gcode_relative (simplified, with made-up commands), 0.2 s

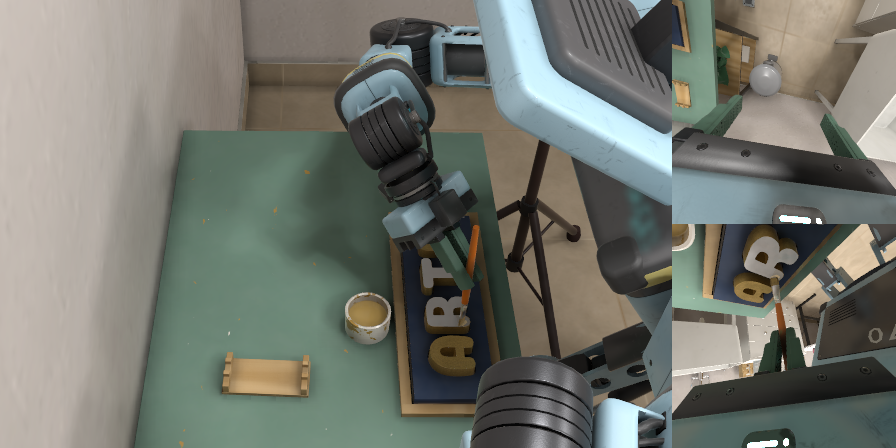R 326 21 132, -51 52 -69, -72 -70 1, 9. L 395 478 330, 0 0 -100, 0 100 0, 110. Base. Camera 525 749 1016, -3 -68 -73, -100 2 2

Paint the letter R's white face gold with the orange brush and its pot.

T1 G91 G1 X-3.5 Y-4.5 Z0.0 A0.0 B0.0 C0.0 S0.0
